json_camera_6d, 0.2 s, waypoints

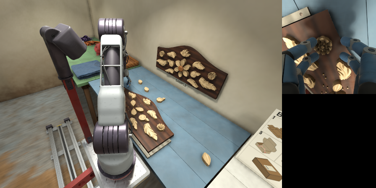R -142 -71 1088, -1 81 59, 95 -17 25, 46, tips 18 -31 146, 18 31 147, -18 31 146, -18 -31 147. Base. Camera 669, 1 -80 -60
{"arm": {"position": [-0.142, -0.071, 1.088], "rotation": [-0.299, -0.565, 0.769, 0.954, -0.171, 0.246], "gripper": 0.046, "thumb": [0.018, -0.031, 0.146], "index": [0.018, 0.031, 0.147], "middle": [-0.018, 0.031, 0.146], "ring": [-0.018, -0.031, 0.147]}, "base": [0.000, 0.000, 0.000]}

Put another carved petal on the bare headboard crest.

{"arm": {"position": [-0.103, -0.095, 1.114], "rotation": [-0.283, -0.575, 0.768, 0.959, -0.158, 0.235], "gripper": 0.046, "thumb": [0.018, -0.031, 0.146], "index": [0.018, 0.031, 0.147], "middle": [-0.018, 0.031, 0.146], "ring": [-0.018, -0.031, 0.147]}, "base": [0.000, 0.000, 0.000]}
